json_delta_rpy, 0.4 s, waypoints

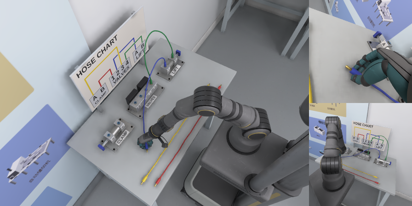R 443 236 12, -6 9 -99, 80 60 1, 12, tips 13 24 104, 20 48 105, 6 50 105. Base. Camera 110 510 1152, 33 -38 -86, -82 -56 -7

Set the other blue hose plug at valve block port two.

{"arm": {"position": {"x": -1.6, "y": -1.0, "z": -3.5}, "rotation": {"roll": -0.1, "pitch": 0.4, "yaw": -0.1}, "grip": 0.00, "thumb": {"thumb_x": 1.0, "thumb_y": 16.8, "thumb_z": -5.0}, "index": {"index_x": -2.2, "index_y": -8.7, "index_z": -3.2}, "middle": {"middle_x": -1.0, "middle_y": -6.1, "middle_z": -2.0}}, "base": {"forward": 0.1, "left": 0.0, "turn_left": 0.0}}
